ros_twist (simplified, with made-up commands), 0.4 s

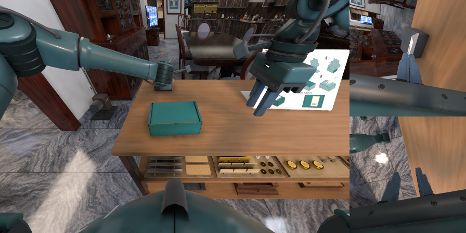R 364 -218 1034, -1 0 -100, 100 -1 -1, 32. L 663 38 992, 91 1 -42, -41 -1 -91, 0. Base. Head 0 42. Camera 113 0 1225, 74 0 -67, 0 -100 0

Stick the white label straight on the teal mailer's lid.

right_twist: {linear: {x: 0.000, y: 0.000, z: 0.000}, angular: {x: 0.00, y: 0.00, z: 0.00}}
right_gripper: {position: 0.032}
left_twist: {linear: {x: -0.256, y: -0.080, z: -0.013}, angular: {x: 0.00, y: 0.01, z: 0.05}}
left_gripper: {position: 0.000}
cmd_vel: {linear: {x: 0.000, y: 0.000}, angular: {z: 0.000}}
head: {pan: 0.00, tilt: 0.00}
